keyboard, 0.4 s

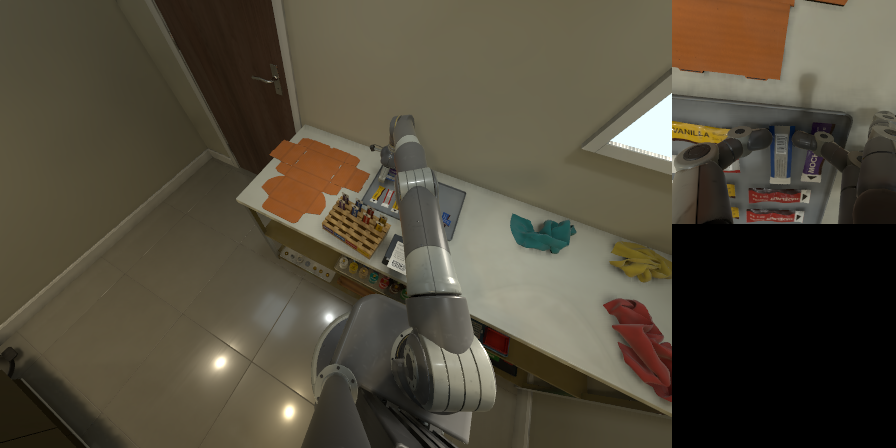R 238 838 760, -6 100 5, 42 -2 91, 23, tips 0 -27 158, 30 117 164, 0 20 160, -30 113 166. Base. Camera 1658, 0 87 50, 100 0 0

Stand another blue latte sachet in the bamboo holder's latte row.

> d41 r64 s14 i3 e2 j17 x15 middle 0 -1 0
